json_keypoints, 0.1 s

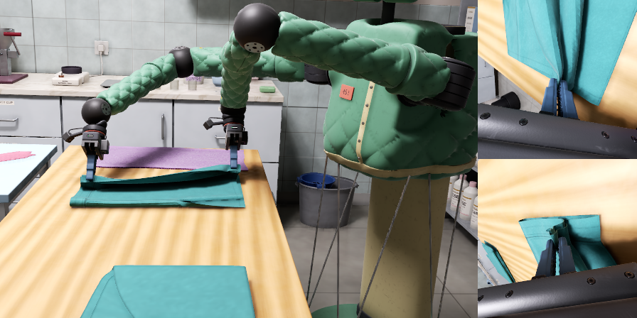R 867 -343 847, 30 52 -80, -40 -69 -60, 7. L 444 -228 856, 29 52 -80, -40 -69 -60, 4. Base. Camera 1383 1184 1375, -54 -79 -28, -83 55 4
{"right": {"points": [831.4, -405.6, 942.9, 872.8, -333.7, 855.1, 862.0, -352.4, 838.9]}, "left": {"points": [408.9, -290.8, 952.0, 439.6, -236.3, 848.8, 449.1, -219.8, 863.2]}, "base": [0.0, 0.0, 0.000]}

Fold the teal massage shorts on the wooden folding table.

{"right": {"points": [830.1, -406.8, 933.1, 872.2, -333.7, 846.6, 861.2, -352.8, 829.6]}, "left": {"points": [406.9, -292.8, 934.1, 438.9, -235.6, 833.1, 446.8, -221.9, 845.4]}, "base": [-0.1, -0.1, 0.000]}
